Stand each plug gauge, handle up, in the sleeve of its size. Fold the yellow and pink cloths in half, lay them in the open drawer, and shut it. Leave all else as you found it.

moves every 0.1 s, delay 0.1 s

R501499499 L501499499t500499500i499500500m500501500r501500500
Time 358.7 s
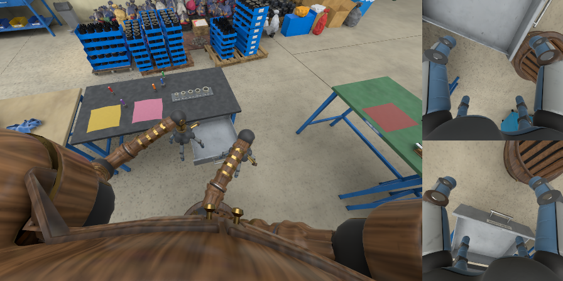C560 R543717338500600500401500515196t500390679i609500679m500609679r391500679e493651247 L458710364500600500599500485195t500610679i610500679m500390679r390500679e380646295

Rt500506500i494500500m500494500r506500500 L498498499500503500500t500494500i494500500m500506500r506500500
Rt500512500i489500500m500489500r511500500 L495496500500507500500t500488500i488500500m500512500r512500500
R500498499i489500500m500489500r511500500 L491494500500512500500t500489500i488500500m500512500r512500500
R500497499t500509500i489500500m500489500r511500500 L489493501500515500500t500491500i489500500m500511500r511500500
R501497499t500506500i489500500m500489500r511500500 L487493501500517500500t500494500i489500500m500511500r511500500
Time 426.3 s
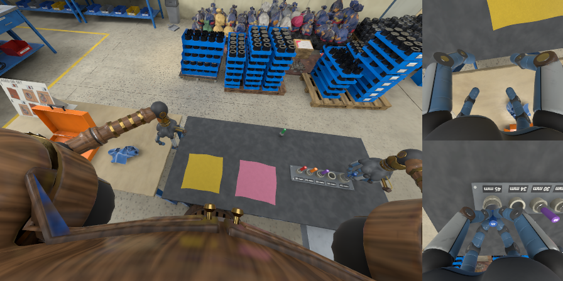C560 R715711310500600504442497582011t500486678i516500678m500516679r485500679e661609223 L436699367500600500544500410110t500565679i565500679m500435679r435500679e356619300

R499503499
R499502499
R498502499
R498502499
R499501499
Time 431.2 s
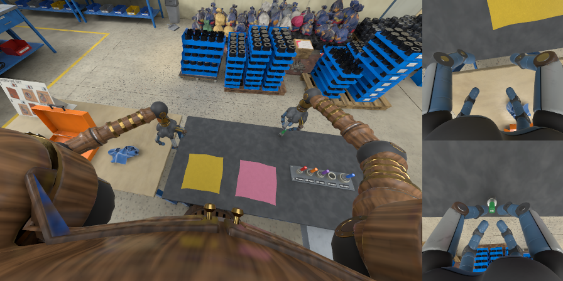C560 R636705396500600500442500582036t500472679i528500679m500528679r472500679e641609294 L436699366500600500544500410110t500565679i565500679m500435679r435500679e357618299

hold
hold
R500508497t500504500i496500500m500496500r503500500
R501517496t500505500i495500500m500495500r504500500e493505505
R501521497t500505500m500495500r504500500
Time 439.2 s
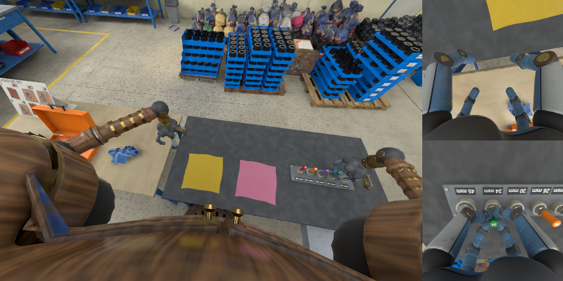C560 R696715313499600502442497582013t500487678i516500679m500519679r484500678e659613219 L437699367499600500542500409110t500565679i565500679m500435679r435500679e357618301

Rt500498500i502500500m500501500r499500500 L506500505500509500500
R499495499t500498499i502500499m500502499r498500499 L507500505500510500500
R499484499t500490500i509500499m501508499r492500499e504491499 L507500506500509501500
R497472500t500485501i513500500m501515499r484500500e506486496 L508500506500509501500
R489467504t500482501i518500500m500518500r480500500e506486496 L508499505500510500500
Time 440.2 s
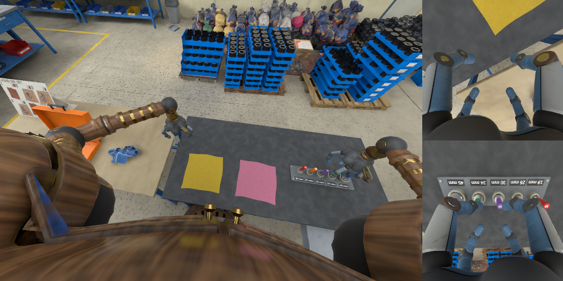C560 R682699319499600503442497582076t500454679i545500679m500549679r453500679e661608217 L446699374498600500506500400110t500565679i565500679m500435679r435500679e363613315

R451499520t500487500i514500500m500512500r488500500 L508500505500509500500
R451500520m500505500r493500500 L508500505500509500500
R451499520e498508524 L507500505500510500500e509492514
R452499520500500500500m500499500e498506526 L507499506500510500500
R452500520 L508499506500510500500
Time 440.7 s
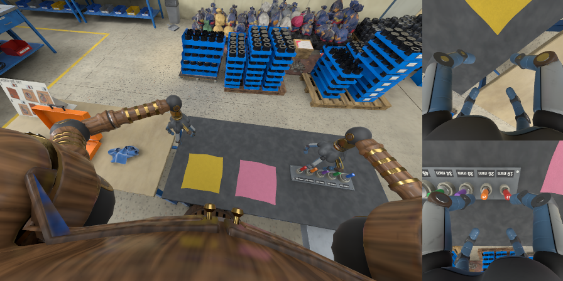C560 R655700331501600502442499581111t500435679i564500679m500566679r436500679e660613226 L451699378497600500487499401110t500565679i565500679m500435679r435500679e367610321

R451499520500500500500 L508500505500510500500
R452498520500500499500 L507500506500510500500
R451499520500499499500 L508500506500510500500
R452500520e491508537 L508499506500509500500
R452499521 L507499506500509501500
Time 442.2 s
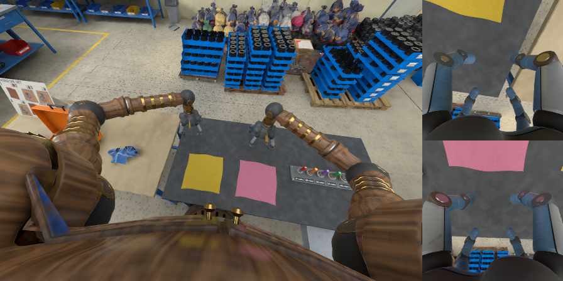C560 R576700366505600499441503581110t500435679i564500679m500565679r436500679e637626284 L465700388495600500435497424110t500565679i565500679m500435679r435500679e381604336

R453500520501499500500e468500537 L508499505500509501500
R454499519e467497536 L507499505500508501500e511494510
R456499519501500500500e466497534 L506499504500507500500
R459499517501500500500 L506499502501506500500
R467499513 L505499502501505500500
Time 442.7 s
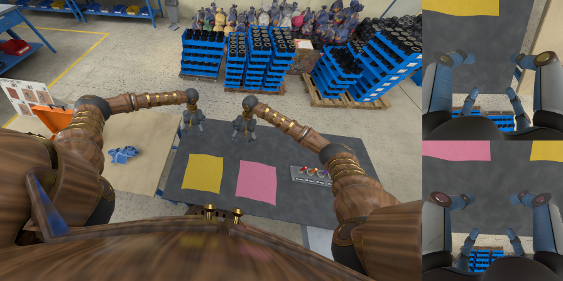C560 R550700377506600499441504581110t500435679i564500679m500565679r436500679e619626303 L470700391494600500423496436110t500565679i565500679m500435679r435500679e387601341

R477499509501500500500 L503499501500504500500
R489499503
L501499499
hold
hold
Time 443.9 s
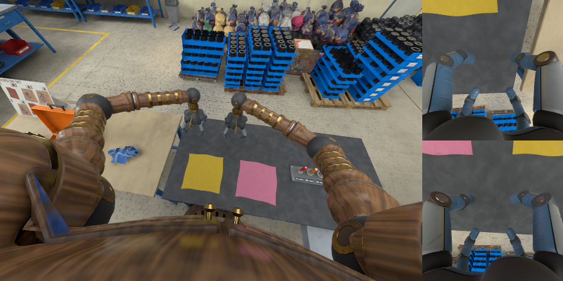C560 R540700382506600500441504581110t500435679i564500679m500565679r436500679e611626310 L471700392494600501420496441110t500565679i565500679m500435679r435500679e388601341

hold
B497501500
B489502500
B477504499
B465507498
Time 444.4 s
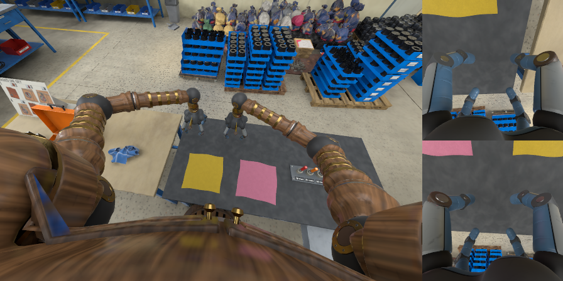C560 R539701381506600499441504581110t500435679i564500679m500565679r436500679e611626308 L471701392494600501420495441110t500565679i565500679m500435679r435500679e388601340

B455510498
B447511498
B441512498
B439512497
B440512497
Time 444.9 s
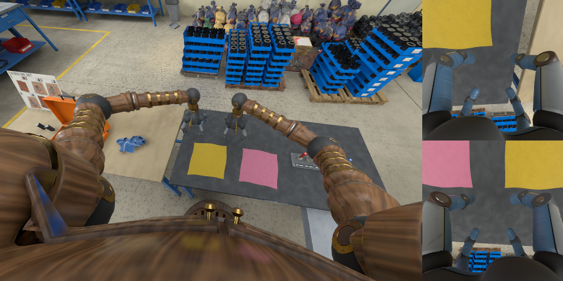C560 R540700381506600500441504581110t500435679i564500679m500565679r436500679e611626309 L471700392494600501420496441110t500565679i565500679m500435679r435500679e388601341

B442512498
B446511498
B453510498
B463508498
B474505499
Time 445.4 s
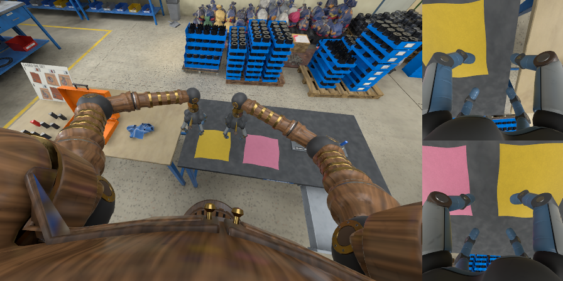C560 R540700383506600500441504581110t500435679i564500679m500565679r436500679e611626311 L471700393494600501420496441110t500565679i565500679m500435679r435500679e389601343

B485503500
hold
hold
hold
hold
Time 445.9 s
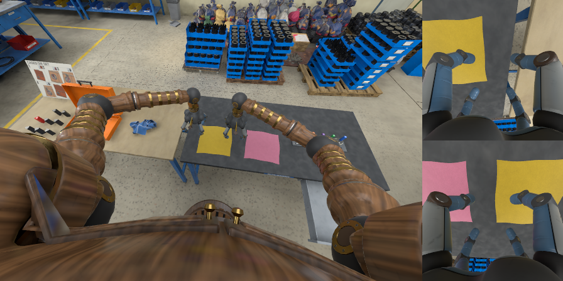C560 R540700383506600500441504581110t500435679i564500679m500565679r436500679e611626310 L471701393494600501420496441110t500565679i565500679m500435679r435500679e389601342

hold
hold
hold
hold
hold
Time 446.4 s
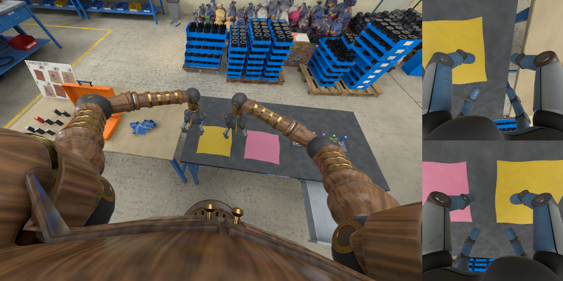C560 R540700382506600500441504581110t500435679i564500679m500565679r436500679e611626310 L471700393494600501420496441110t500565679i565500679m500435679r435500679e388601342

hold
R502512498 L502511497
R504525497500499500500 L503525495500499500500
R505537497500498500500 L505536493500498500500
R505543498500498500500e492512495 L506542493501498500500e516523497
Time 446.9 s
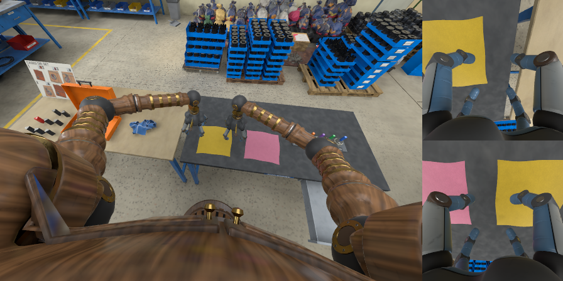C560 R540706382506600499440504580110t500435679i564500679m500565679r436500679e610628309 L472706392494600500420496440110t500565679i565500679m500435679r435500679e390604341

R504544498e490511496 L505544494e516522498
R503539498e489511496 L503539497501499500500e515520497
R501530497e490509497 L501530497
R501520498501499500500 L500520497
R501510498 L500510498
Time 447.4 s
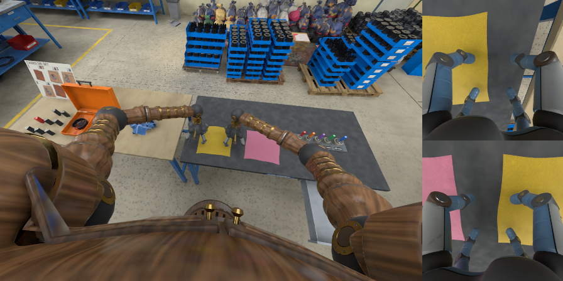C560 R542728381506600499439505579110t500435679i564500679m500565679r436500679e606634305 L473728390494600500422495438110t500565679i565500679m500435679r435500679e396615339

hold
hold
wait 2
R500501499
Ri501499500 L500501499
R501500499
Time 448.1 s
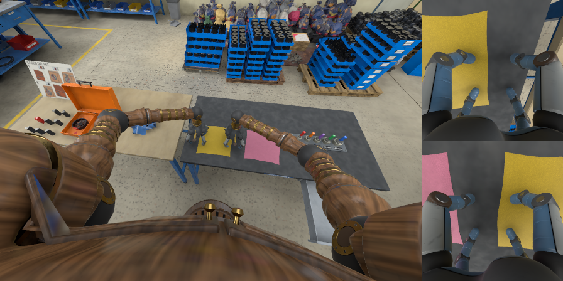C560 R542731382506600499438504579110t500435679i564500679m500564679r436500679e605635305 L474731390495600501421496438110t500565679i564500679m500435679r435500679e397617338

Ri502500500
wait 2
L500501499500500501500
R500501499 Li501499500m501499501
hold
Rm500501500
hold
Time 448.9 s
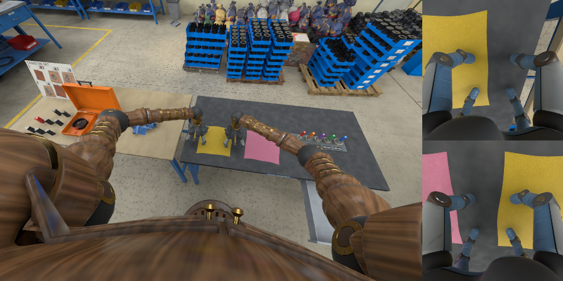C560 R542731382506600500438504579110t500435679i565500679m500564679r436500679e605635305 L474731390495600501421496438110t500565679i565500679m500436679r435500679e397617338

hold
Rt500505500i496500500m500495500r505500500 L501501499t500495500i495500500m500505500r505500500
R498501499 L503501498
R497501499t500505500i495500500r505500500 L503501498t500495500m500505500r505500500
Rt500505500i495502500m501495500r505500500 L503501498t500495500i495499500m501505500r505500500
R498501498t500505500m501495500r505500500 Lt500495500i495499500m502505500r505500500
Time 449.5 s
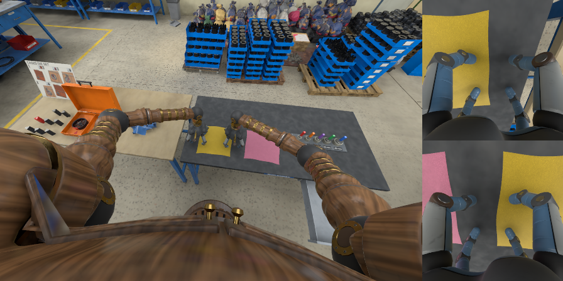C560 R541731382505600500438504579103t500440679i562498678m499562679r440500679e604635306 L474731390495600501421497438103t500560679i562501679m498438679r440500679e397617338

R497501499t500505500i495502500r505500500 L503501498t500495500m502505500r506500500
R497501499t500505500m501495500r505500500 L503501498t500495500i495499500m502505500r506500500
R498501499t500505500i496502500m502495500r505500500 L503501498t500495500i495498500m502505500r506500500
R498501499t500505500i496502500m502495500r505500500 L503501498t500495500m502505500r506500500
R497501499t500505500i496502501r505500500 L503501498t500495500i496498500m503505500r506500500
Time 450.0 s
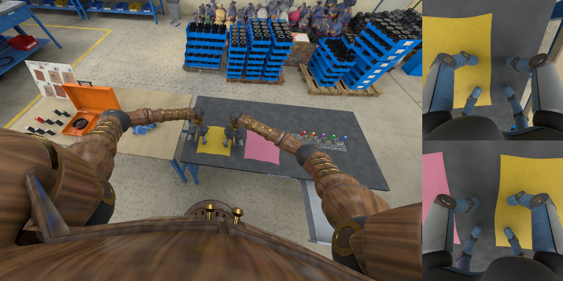C560 R540731382506600500438504579090t500447679i558498678m498557679r447500679e604635306 L476731390495600501422496438090t500553679i557502679m497443679r447500679e398617339

R497501499t500505500i496502501m502495500r505500500 L503501498t500495500i496498500m503505500r506500500
R498501499t500505500i496503501m502496500r505500500 L503501498t500495500i496498500m503505500r506500500
R498501500t500505500i496503500m501496500r505500500 L503501498t500495500i496498500m503505500r506500500
R498501500t500505500i495504500m501496500r505500500 L503501498t500495500i496498500m503505500r506500500
R498501500t500505500m501496500r505500500 L503501498t500495500i496498501r506500500
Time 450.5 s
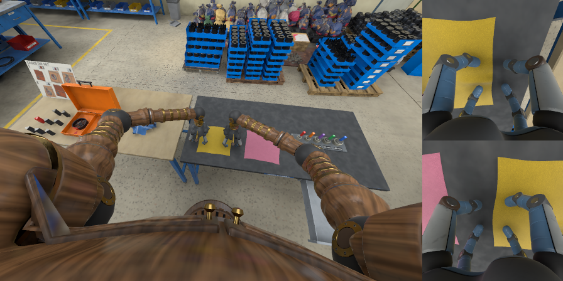C560 R539731382506600499438504578077t500455679i553496679m499551678r454500679e602636307 L477731390495600501422496438077t500545679i551502678m497448679r456500679e400618339

R497501500t500505500i496504500m501496500r505500500 L503501498t500495500i496498501m503504501r506500500
Rt500505500i496503500m501496500r505500500 L503501498t500495500i496498501m503504501r506500500
R498501499t500505500i496503501m501496501r505500500 L503501499t500495500i496498500m502504500r506500500
R497501499t500505500i496503501r505500500 L503502498t500495500i495498500m502505500r506500500
R497501499t500505500i496503501m502496501r505500500 L503502498t500495500i495498500m503505500r506500500
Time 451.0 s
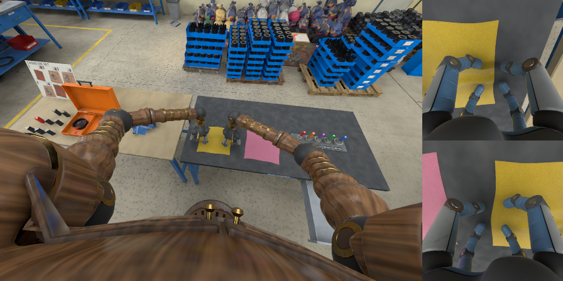C560 R538731382506600499438504578064t500463679i548497678m498546678r461500679e602636307 L479731390495600501421496438064t500537679i546502679m497454679r464500679e401618340

R497501499t500505500i495503500m502495500r505500500 L503502498t500495500i495498500r506500499
R497501500t500505500i495503500m502495500r505500500 L503501498t500495500i496498500m503505500r506500499
R497501500t500505500i495503500m502495500r505500500 L503501498t500495500i496497500m503504500r506500500
R498501499t500505500i496503500m502495500r505500500 L503501499t500495500i496498500m503504500
R498501499t500505500i496503500m502495500r505500500 L503501498t500495500i496498500m503504500r505500500
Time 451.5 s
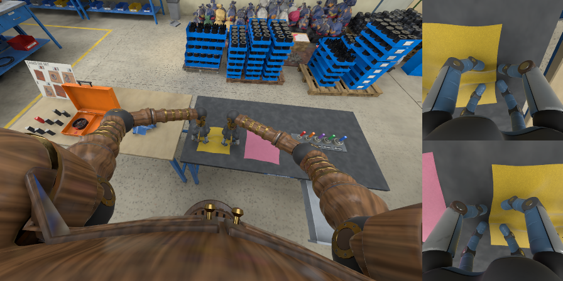C560 R536731382506600499438504579050t500470679i541497678m498540679r468500679e600636308 L480731389494600501421496438051t500530679i540502678m497459678r473500679e402618340

R497501499t500505500i496503500m502495500r505500500 L503501498t500495500i496498501m503504501r506500500
R497501499t500505500i496503500m503495500r505500500 L503501498t500495500i496498501m503504501r506500500
R498501499t500505500i496503501m503496500r505500500 L503501498t500495500i496498501m503504501r505500500
R498501499t500505500i496502501m502496500r505500500 L504502498t500495500i495498500m503505500r506500500
R497501499t500505500i496502501m502496501r506500500 Lt500495500i495498500m503505500r506500500
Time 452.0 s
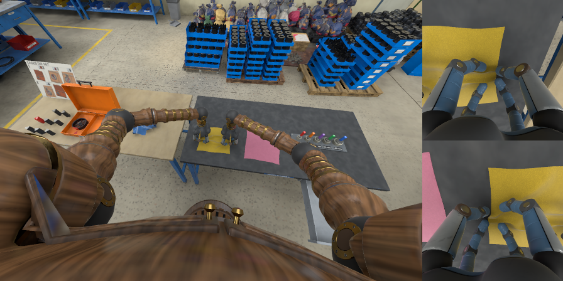C560 R535731383506600500438504579037t500478679i536498678m498534679r475500679e599636308 L481731389494600501421496438038t500522679i534502679m497465679r480500679e403619340

R497501500t500505500i496503501m501496501r506500500 L503502499t500495500i495497500m503505500r506500500
R498501500t500505500i495503500m501495500r506500500 L503502499t500494499i495497500m503505500r507500499
R498502499t500505500i495503500m502495500r506500500 L503502498t500494499i495497500m503505500r507500499
R498502499t500506500i495503500m502494500r506500500 L503502498t500495500i495497500m503504500r506500499
Rt500506500i495503500m502495500r506500499 Lt500496500i496497500m503504500r506500499
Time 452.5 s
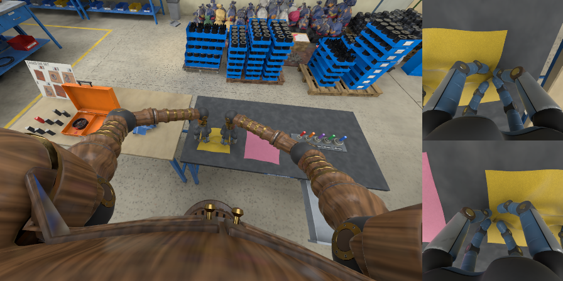C560 R533731383506600499438504578023t500485679i530497679m498528679r482500680e598636309 L483731389494600501421496438023t500514679i528503679m497471679r488500679e404619340

R500501499t500506499i495503500m502495500r507500499 Lt500495500i496498500m503504500r508500501
Rt500506499i495503500m502494499r507500499 Lt500494499i495499500m502505500
Rt500506500i495502500m502494500 L502502497t500493499i495500500m501505500r504500500
Rt500506501i495502500m501494500r508500500 Lt500491498i495500500m500505500r500500497
Rt500507500i494501500m501498499r502500498 Lt500489498i494500499m500505500
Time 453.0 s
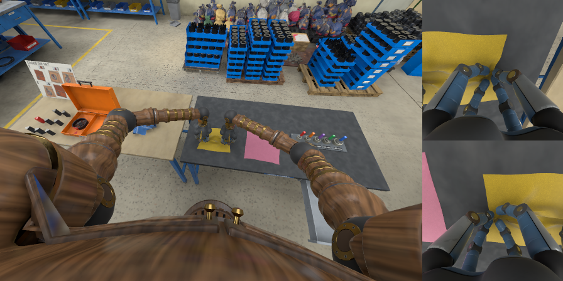C560 R533731383506600500438504579012t500492680i524499679m499523680r488500680e598636309 L483731389494600501422496438016t500513681i523500679m500477679r492500683e404619341

Ri494500500 Li494500500m500505500
Ri494500500 Lt500492498i494500500m500506500
Rt500504498i494500500m500499499 L502503499t500495497i494500500m500506500
Ri494500499r504497498 Lt500495496i493500499m500506499
Ri493500499 Li497500498m500507499
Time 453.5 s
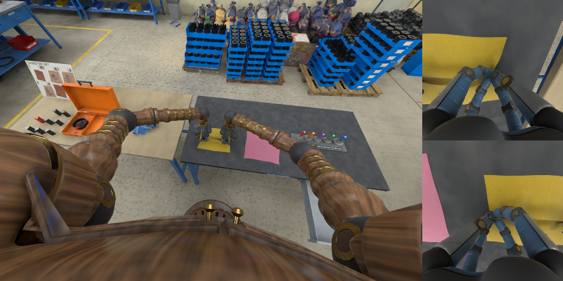C560 R533731383506600499438504579007t500495682i516500680m500522679r486503681e598636310 L483731389493600501422495438007t500509683i518500680m500482680r489497681e404619341

Ri493500499 Lm500507499
Ri493500499 Lm500507499
Rt500504498i496500498m500498499r505497498 Lt500493497i495500498m500504498r506502497
Rt500511495i488501493m500490496r513498493 Lt500487494i487500494m500512493r514502492
Rt500517491i480501487m500483491r521498487 Lt500481490i479500489m500519488r522502487
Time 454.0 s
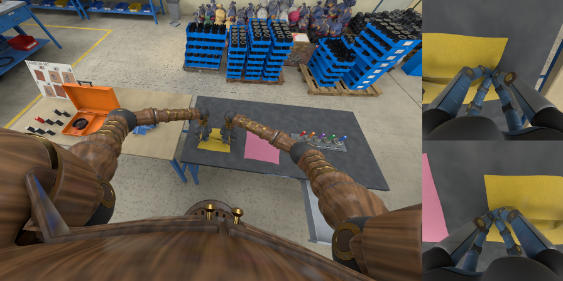C560 R533731383506600499438504578007t500494682i514499681m500521679r486502681e598636309 L483731389494600501421496438004t500510682i517500680m500486680r489498681e404619341

Rt500520489i476501485m500480489r525498485 Lt500479488i475501486m500523485r526502484
R501501500i476500485 L501502498
Li476501486
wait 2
Lt500479488
R500498499 L501499498
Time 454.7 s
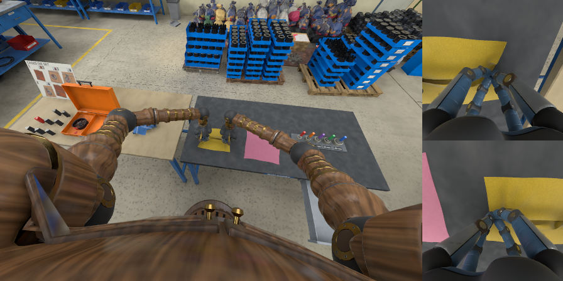C560 R533731383506600499438504578002t500496681i513501680m501517677r488503680e598636309 L483731389494600501421495438002t500508682i517499680m501487680r491498680e404619341

R500493499 L501494498
R500486499r523497485 L501487499e499492504
R500479499 L501479499e497488506
R500476499 L501475499
R499477499e504490507 L501477498
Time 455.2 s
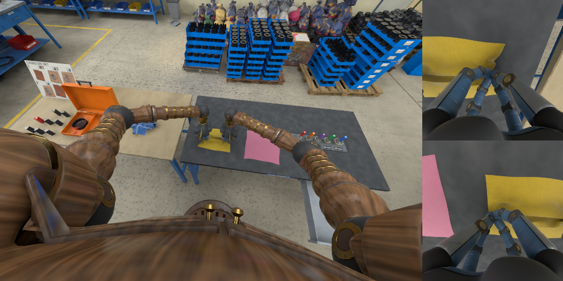C560 R533724382506600500438504579000t500496681i513501680m502516677r488503680e600634309 L483724388494600501421496438002t500508682i516499680m501487680r491497680e402615341

R500482499 L501482499
R501491499
L501498499
R500500499
hold
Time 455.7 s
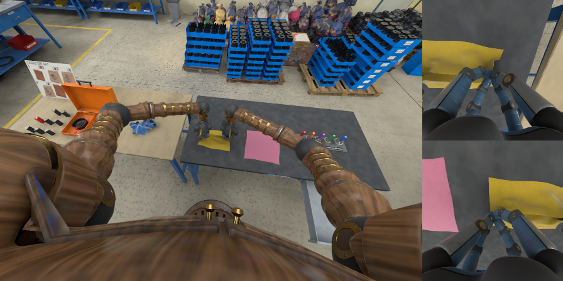C560 R532718382506600500438504579000t500496681i513501680m502516677r488503680e602631310 L484718388494600501421496438002t500508682i516499680m501487680r491497680e400612342

hold
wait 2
R501489498500501502500 L500489500500500499500
R501477498500501503500 L499477500500501497500
R502466498501501505500 L499465500500502495500e485486500
R501459497501502506500 L498458500499502494500e483483500
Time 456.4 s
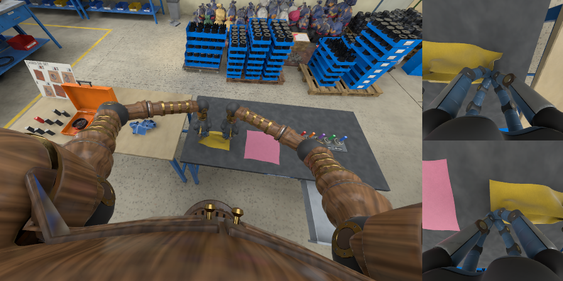C560 R532713382504600500439503579000t500496681i513501680m502516677r488503680e604631309 L484713388496600501421497439002t500508682i516499680m501487680r491497680e398611342

R502459497500502505500 L499459501499501494500e485484500
R502467498500501505500 L499467501499501495500
R501482499 L500481500
R501495499
hold
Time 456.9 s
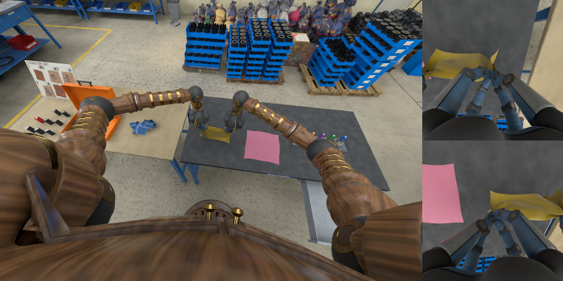C560 R532695382495600501441496581000t500496681i513501680m502516677r488503680e611628308 L483695389505600500419504441002t500508682i516499680m501487680r491497680e389603341

hold
hold
hold
R500499498 L500499498
hold
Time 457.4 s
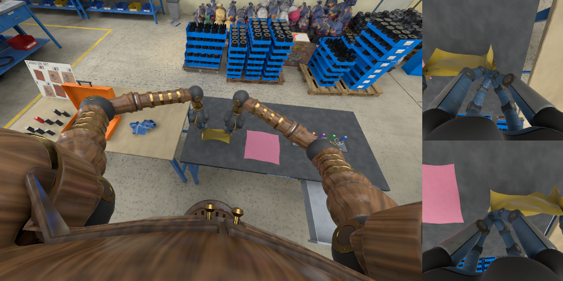C560 R533695382495600501441496581000t500496681i513501680m502516677r488503680e611628308 L483695389505600500420504441002t500508682i516498680m501487680r491497680e389603341

hold
hold
hold
L500499498
hold
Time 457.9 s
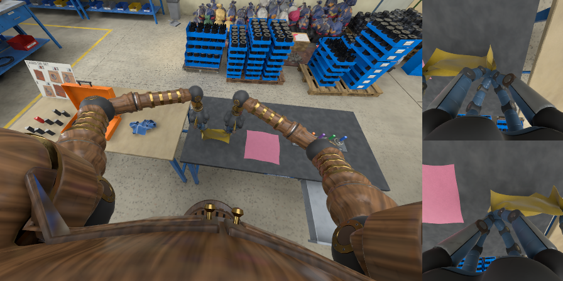C560 R533695381495600501441496581000t500496681i513501680m502516677r488503680e611628308 L483695389505600500420504441002t500508682i516498680m501487680r491497680e389603341

L500499499
hold
hold
hold
hold
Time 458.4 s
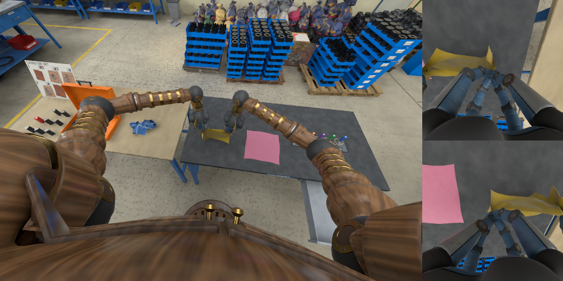C560 R533695381495600501441496581000t500496681i513501680m502516677r488503680e611628308 L483695389505600500420504441002t500508682i516498680m501487680r491497680e389603341

hold
hold
hold
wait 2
B499498500
B496493500
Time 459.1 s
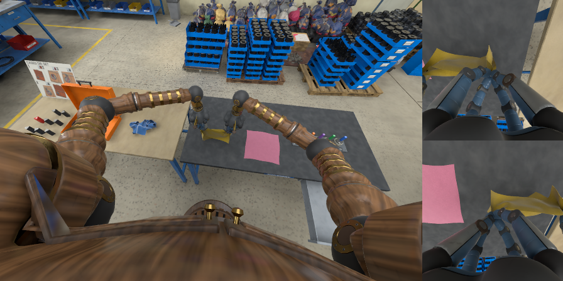C560 R533695381495600501441496581000t500496681i513501680m502516677r488503680e611628308 L483695389505600500420504441002t500508682i516498680m501487680r491497680e389603341

B493486500
B491480500
B488475500
B485469500
B483464499
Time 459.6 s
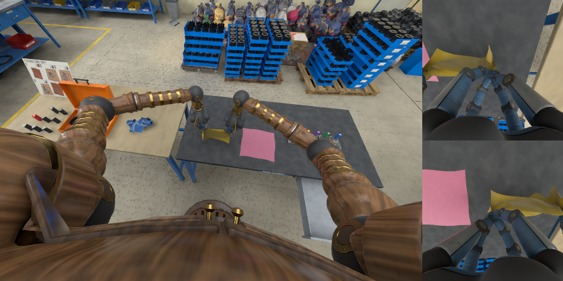C560 R533695381495600501441496581000t500496681i513501680m502516677r488503680e612628307 L484695389505600500420504441002t500508682i516498680m501487680r491497680e390603341

B481459499
B479455500
B477450500
B475447499
B473444499
